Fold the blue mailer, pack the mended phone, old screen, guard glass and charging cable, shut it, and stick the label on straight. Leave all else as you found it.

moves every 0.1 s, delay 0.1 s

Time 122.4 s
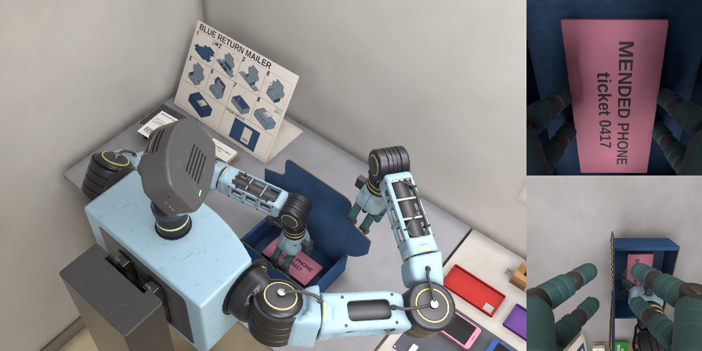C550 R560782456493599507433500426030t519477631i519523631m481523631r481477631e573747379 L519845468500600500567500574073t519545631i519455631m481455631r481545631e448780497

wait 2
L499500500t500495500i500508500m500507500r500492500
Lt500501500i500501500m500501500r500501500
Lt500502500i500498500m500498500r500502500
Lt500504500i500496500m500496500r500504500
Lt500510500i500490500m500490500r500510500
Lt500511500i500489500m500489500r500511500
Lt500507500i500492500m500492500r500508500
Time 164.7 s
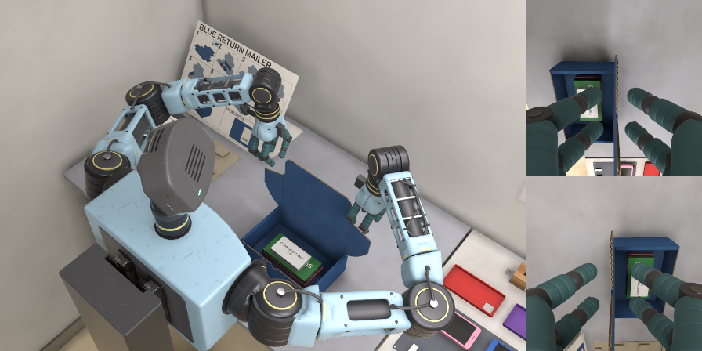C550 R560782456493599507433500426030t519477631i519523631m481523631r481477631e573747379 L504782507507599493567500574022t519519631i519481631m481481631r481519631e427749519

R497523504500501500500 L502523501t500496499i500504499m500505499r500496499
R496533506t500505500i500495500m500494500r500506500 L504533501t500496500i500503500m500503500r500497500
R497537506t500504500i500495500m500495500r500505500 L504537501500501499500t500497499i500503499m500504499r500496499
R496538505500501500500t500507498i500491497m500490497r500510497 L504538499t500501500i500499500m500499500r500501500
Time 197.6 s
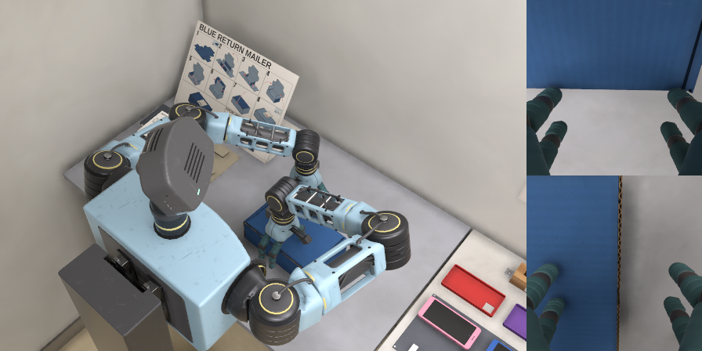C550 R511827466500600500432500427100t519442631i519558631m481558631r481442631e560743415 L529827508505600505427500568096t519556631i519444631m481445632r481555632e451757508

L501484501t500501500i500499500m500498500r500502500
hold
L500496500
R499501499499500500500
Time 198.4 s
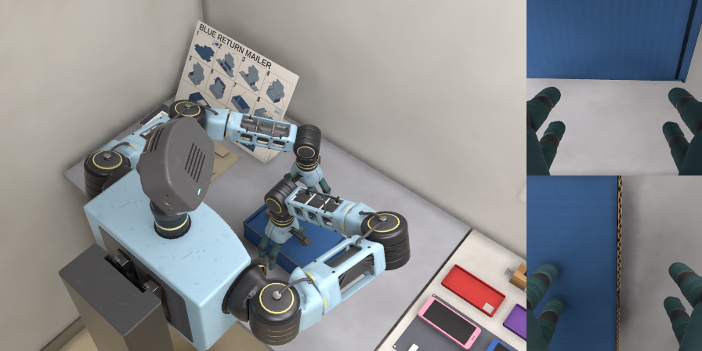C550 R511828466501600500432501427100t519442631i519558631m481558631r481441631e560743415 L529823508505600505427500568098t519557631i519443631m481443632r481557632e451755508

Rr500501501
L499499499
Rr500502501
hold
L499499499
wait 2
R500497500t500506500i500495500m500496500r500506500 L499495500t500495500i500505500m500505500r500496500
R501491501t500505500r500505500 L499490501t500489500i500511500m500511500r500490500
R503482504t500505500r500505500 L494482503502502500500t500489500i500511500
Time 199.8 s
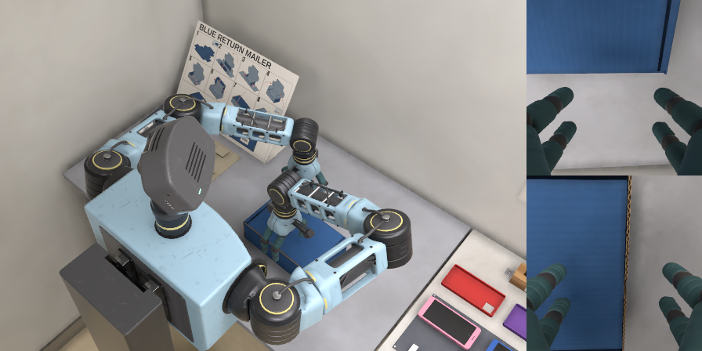C550 R514820469500600500432500427083t519451631i519550631m481552631r481449631e560739414 L524815511505599511430496572065t519540631i519458631m481457631r481544631e444751513

R531475536t500505500i500495500m500496500r500505500e496490505 L436484526518517503500t500488500i500512500m500511500r500489500
R534477538t500505500i500495500r500505500e493493509 L432486527519518504500t500488500i500512500m500512500r500489500
R534478538t500505500i500495500m500496500r500505500e491495511 L430487527519519504500t500488500i500512500m500512500r500488500
R530481532t500505500i500495500m500496500r500505500 L428492525520519504500t500495500i500512500m500513500r500488500
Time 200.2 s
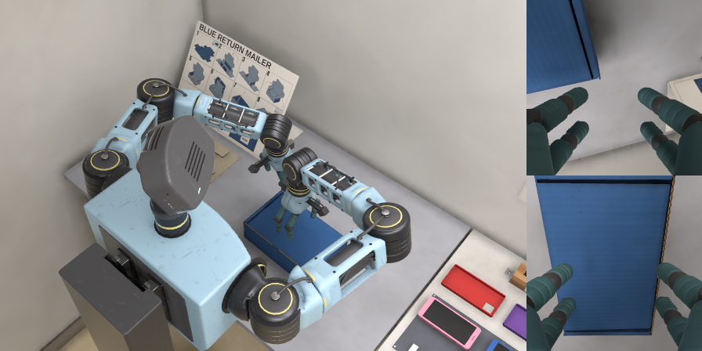C550 R524812481500600499432499427072t519456631i519545631m481548631r481455631e558737417 L505810520507595529445479581037t519525631i519472631m481470631r481531632e424745520

R524484526t500505500i500495500m500496500r500505500 L427496523520520504500t500495500i500506500m500506500r500488500
R516489517t500505500i500495500m500496500r500505500 L426502520521520504500i500505500m500506500r500494500
Rt500505500i500495500m500496500r500505500 L426506518521520505500i500503499m500503499r500497499
R504498503t500505500i500495500m500496500r500505500 L426508516521520504500t500493498i500511497m500511497r500491497
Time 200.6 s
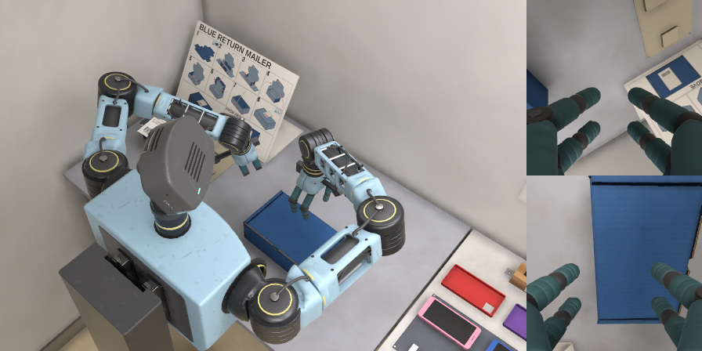C550 R531807489500600499432499427061t519462631i519539631m481544631r481460631e556736419 L481809529512587548465459584022t519519631i519481631m481479631r481520632e399744518

Rt500505500i500495500m500496500r500505500 L426509515521520504500t500499500i500501500m500502500r500498500
Rt500505500i500495500m500496500r500505500 L426509515521520504500t500501500
Rt500505500i500495500m500496500r500505500 L426509515522520504500
Rt500505500i500495500m500496500r500505500 L426508516522520503500
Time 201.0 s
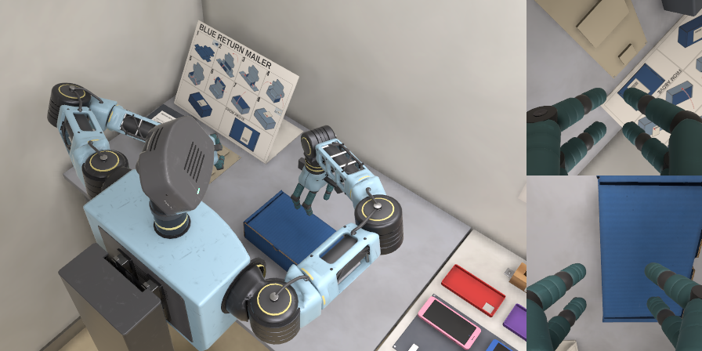C550 R532807490500600499432500427049t519468631i519534631m481540631r481465631e556736419 L458811535522575563485439578017t519517631i519484631m481483631r481517631e371744504

Rt500505500i500495500m500495500r500505500 L425507516522520503500r500501500e436484423
Rt500505500i500495500m500495500r500505500 L425507516522520503500e449482423
Rt500505500i500495500m500495500r500505500e499500502 L425508516522520504500e462488424
Rt500505500i500495500m500495500r500505500e499499502 L426509517521520504500e471502424
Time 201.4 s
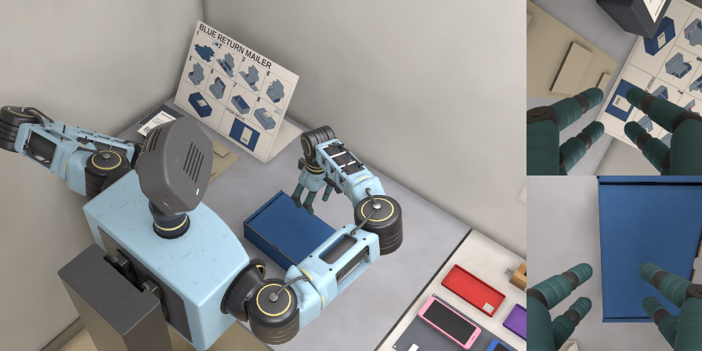C550 R532807490500600499432500427038t519474631i519529631m481535631r481471631e556736419 L435813541535558573503421562020t519518631i519482631m481482631r481518631e353739479

Rt500505500i500495500m500495500r500505500 L428511518520519504500
Rt500505500i500495500m500495500r500505500 L437514518516516504500
Rt500505500i500495500m500494500r500505500 L447521517510512504500e512593414
Rt500505500i500495500m500494500r500505500 L458525517506509503500e523589442
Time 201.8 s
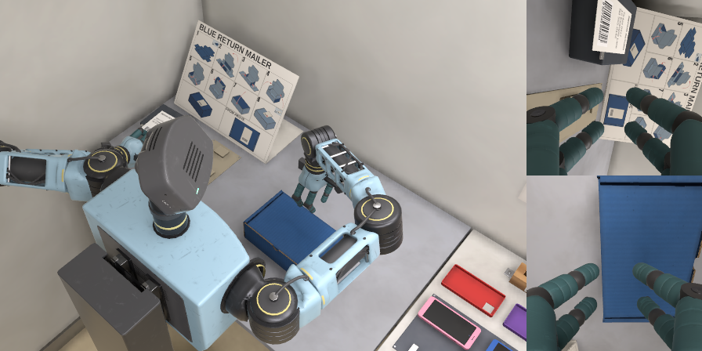C550 R532807490500600499432500427026t519480631i519523631m481529632r481476631e556736419 L413815548549543576517410540020t519518631i519482631m481482631r481518631e348753452

Rt500505500i500495500m500494500r500505500 L465525522505507501500e526571475
Rt500505500i500495500m500494500r500505500 L471521524506507499500e520545500
Rt500505500i500495500m500494500r500505500 L476515522506505499500e514528510
Rt500505500i500495500m500494500r500505500 L482510515
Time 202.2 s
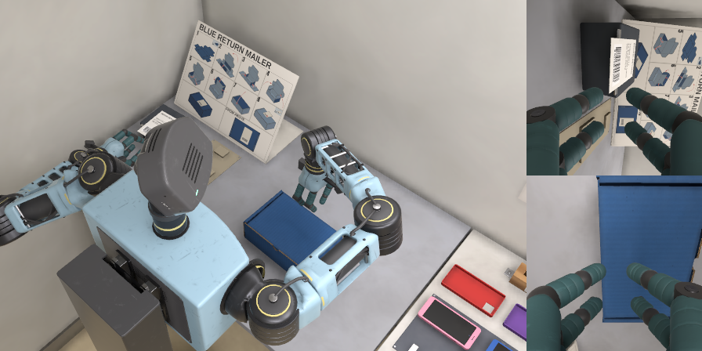C550 R532807490500600499432500427015t519487631i519518631m481523632r481482631e556736419 L401824555554540574522408533020t519518631i519482631m481482631r481518631e356773446

Rt500505500i500495500m500494500r500505500 L490504507
Rt500505500i500495500m500494500r500505500 L495501502501500501500
Rt500505500i500495500m500494500r500505500
Rt500504500i500495500m500494500r500505500 L500499499
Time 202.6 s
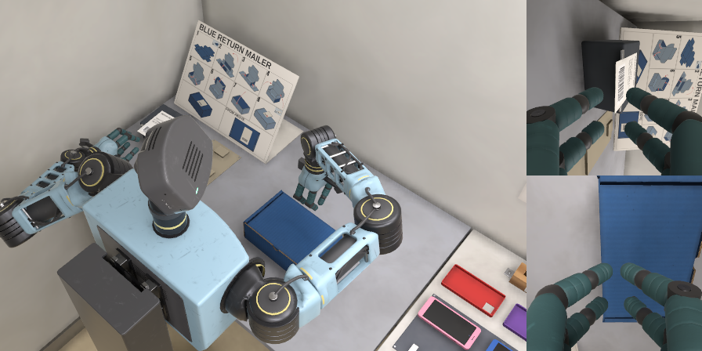C550 R532807490500600499432500427003t519493631i519512631m481516632r481487631e556736419 L398825558556538574522407531020t519518631i519482631m481482631r481518631e357774448

Ri500495500m500494500r500505500
Ri500495500m500494500r500505500
Ri500495500m500494500r500505500
R500499498t500502499i500497499m500498499r500501499
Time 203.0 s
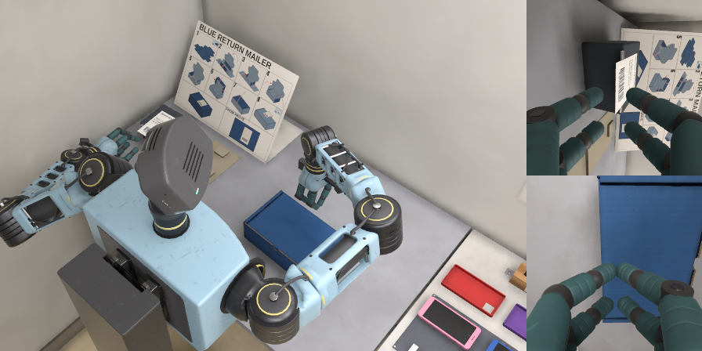C550 R532807490500600499432500427000t519495632i519508632m481509632r481493631e556736419 L398826558555538574523407531020t519518631i519482631m481482631r481518631e357774448

Rt500505498i500493497m500494498r500505498 L501498498
hold
Ri500493497m500495498r500505498
hold
hold
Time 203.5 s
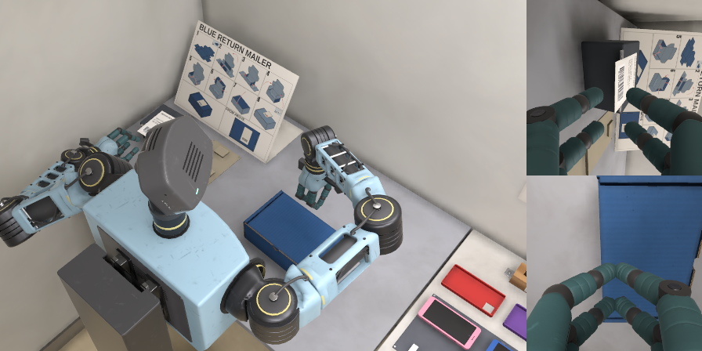C550 R532807490500600499432500427000t519495631i519507632m481507631r481494631e556736419 L398825558555538574523407531020t519518631i519482631m481482631r481518631e357774447

Rt500504498i500494497
Rt500503498 L495500499499499502500
Rm500496498 L486501500498496505500
L474502502496492510500
L463500504495489514500e482464511
Ri500495498 L459496507496486517500e480453517
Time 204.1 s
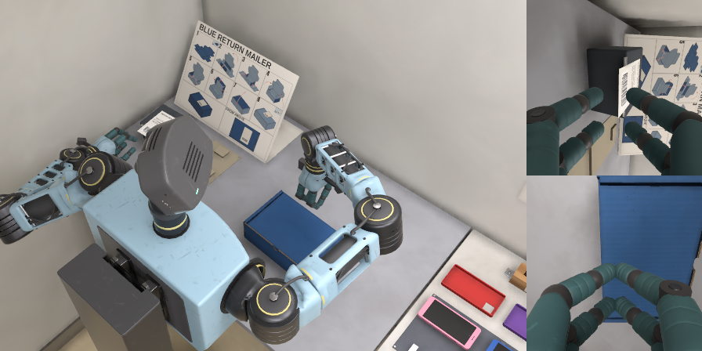C550 R532807490500600499432500427000t519495631i519507631m481507631r481494631e556736419 L393826559549543576527410534020t519518631i519482631m481482631r481518631e353768449

Rr500504498 L462490510499486518500
Rt500503499 L473484512504488516500e486440536
L490482511507492512500e492439542
Ri500496497 L512484506509497505500e500444550
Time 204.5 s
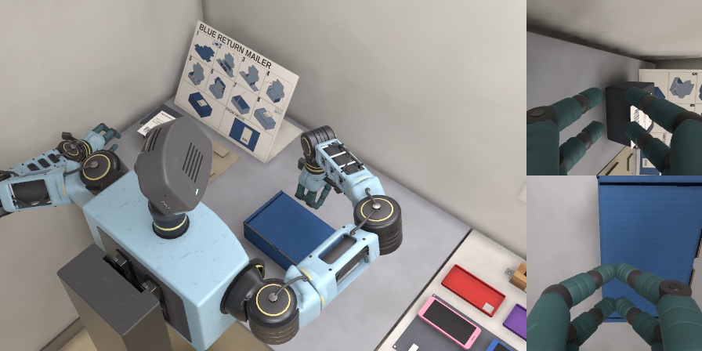C550 R532807490500600499432500427000t519495631i519507631m481507631r481494631e556736419 L380824562529552581538417540020t519518631i519482631m481482631r481518631e348750458

Rt500502498e499501501 L532489498510502498500e507452554
L548496488508507490500e514464555
Ri500496498 L556503478505510484500e517477551
Rt500502499m500497498 L557508470502511481500e517487544
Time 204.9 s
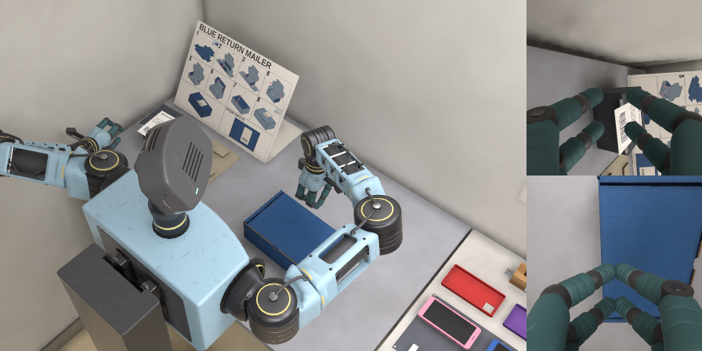C550 R532807490500600499432500427000t519494630i519507630m481507631r481494631e556737419 L390820562531543585537412531020t519518631i519482631m481482631r481518631e351736474

L551509466499511481500e516495536
L540507469498509483500e513500527
L526505477498506488500e509500518
L514502487
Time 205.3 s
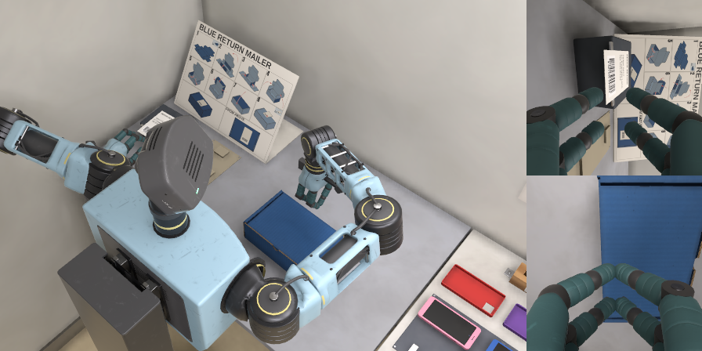C550 R532807490500600499432500427000t519494630i519507630m481507631r481494630e556736419 L406823553548535580522407528020t519518631i519482631m481482631r481518631e355735484

L506501494499502497500
hold
hold
hold
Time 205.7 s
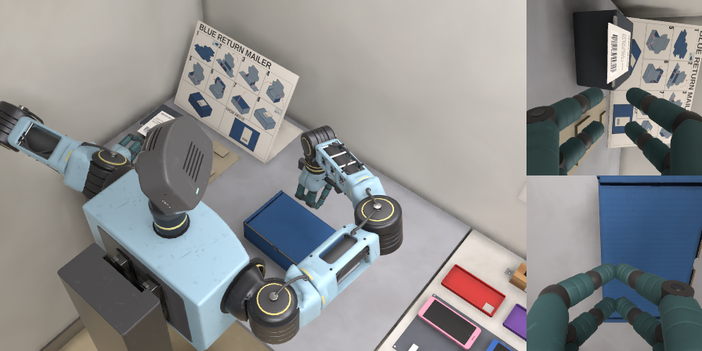C550 R532807490500600499432500427000t519494630i519507630m481508631r481494630e556736419 L408823551551534579518406529020t519518631i519482631m481482631r481518631e356735485

Rr500503498
L497501504
L493506514501502500500
Rr500503499 L488510523502503499500
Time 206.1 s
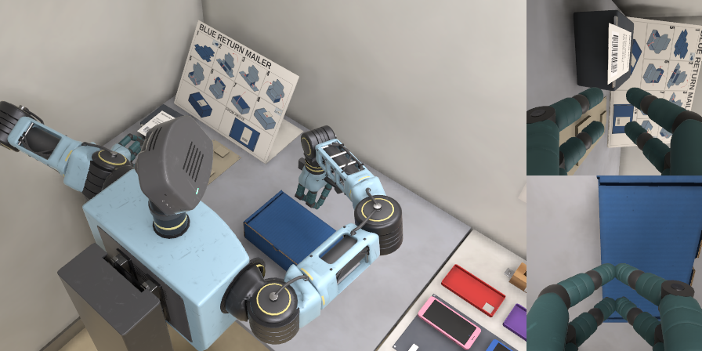C550 R532807490500600499432500427000t519494630i519507630m481507630r481494630e556736419 L407824552552534579519406529020t519518631i519482631m481482631r481518631e356736486

L485513529502504499500
L487513530503504499500
L493512528503503498500
L501510525504502498500
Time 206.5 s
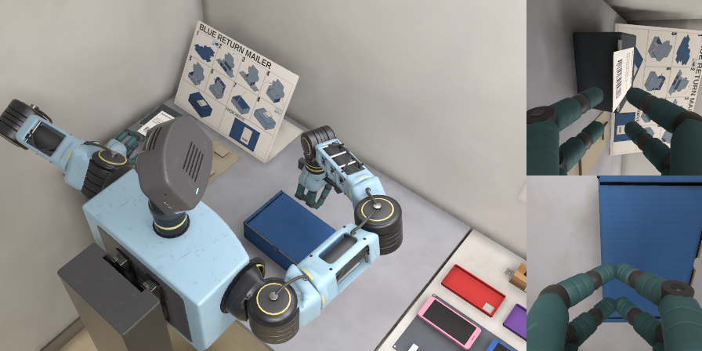C550 R532807490500600499432500427000t519494630i519507630m481507630r481494630e556736419 L403828562556531577518405525020t519518631i519482631m481482631r481518631e360740492

L508507522504501498500
L512505519503500498500
L513503517
L510501513502499499500
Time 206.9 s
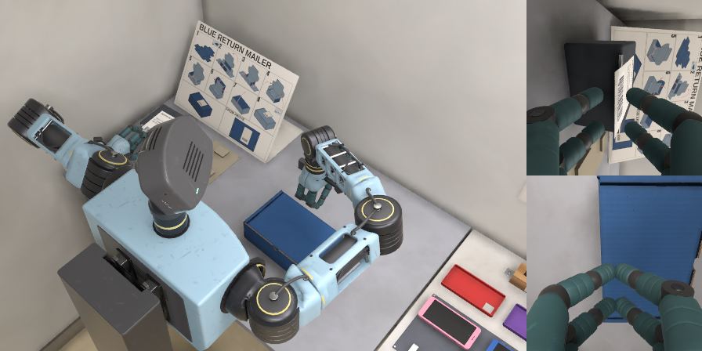C550 R532807490500600499432500427000t519494630i519507630m481507630r481494630e556736419 L406831569558527577516404522020t519518631i519482631m481482631r481518631e365745498

Ri500497499
L503499502
hold
L500499499500500500500
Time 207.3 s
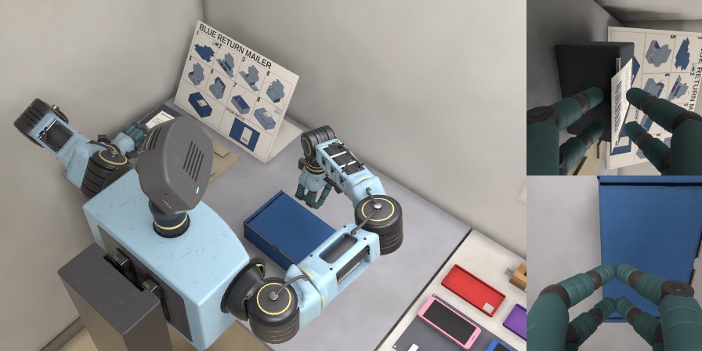C550 R532807490500600499432500427000t519494630i519508631m481507630r481494630e556736419 L408831571557526578516403521020t519518631i519482631m481482631r481518631e366746499

Rt500502499
hold
Lt500495500i500505500m500506500r500494500
hold
Lt500495500i500505500
Lt500495500i500505500m500506500r500494500
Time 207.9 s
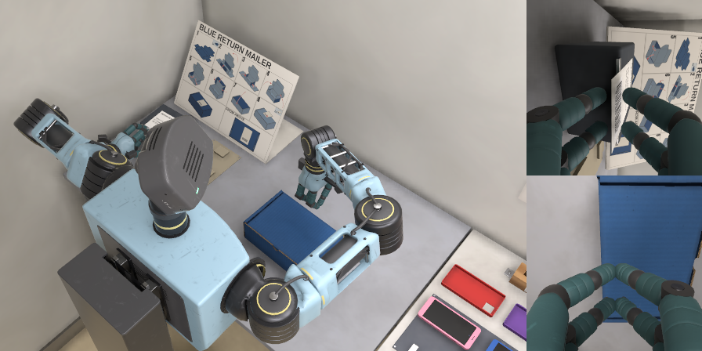C550 R532807490500600499432500427000t519494630i519508631m481507630r481494630e556736419 L408831571557526578516403521011t519514631i519486631m481487631r481513631e367746499

Lt500495500i500505500m500506500r500494500
Lt500495500i500505500m500506500r500494500
Lt500495500i500505500m500506500r500494500
Lt500495500i500505500r500499500
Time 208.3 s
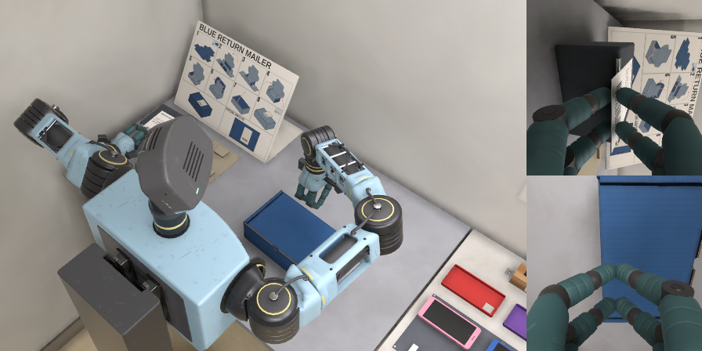C550 R532807490500600499432500427000t519494630i519508631m481507630r481494630e556736419 L408831571557526578516403521000t519508631i519492631m481493632r481508632e366746499

Lt500498499i500503499m500505498r500495498
Lt500495497i500508496m500509495r500490495
Lt500493495i500512493m500514492r500485492
Li500511494m500512493r500486493
